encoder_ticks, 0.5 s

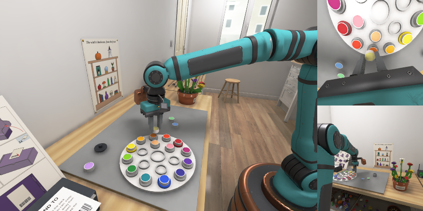R joints -31 14 91 -1 74 58, 689 376 75, 0 -1 -100, 45 89 -1, 28. Camera 414 820 417, 46 -78 -42, -86 -52 2
1694,2209,3088,2042,2893,2707,28

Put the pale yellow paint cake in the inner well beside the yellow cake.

1624,2264,3022,2050,2903,2835,0
